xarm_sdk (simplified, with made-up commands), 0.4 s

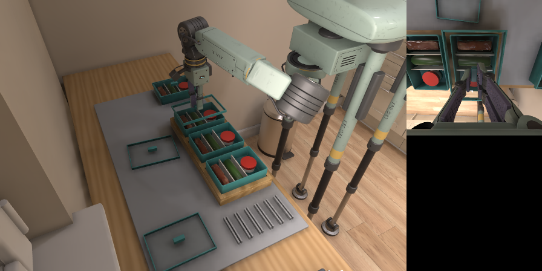R 571 -99 124, -2 4 -100, 0 -100 -4, 11. Base. Camera 897 640 715, -31 -67 -67, -90 43 0
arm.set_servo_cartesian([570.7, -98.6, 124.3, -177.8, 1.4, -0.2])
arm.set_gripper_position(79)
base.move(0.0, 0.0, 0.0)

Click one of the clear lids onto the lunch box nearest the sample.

arm.set_servo_cartesian([571.4, -100.3, 117.1, -177.7, 1.5, 0.3])
arm.set_gripper_position(43)
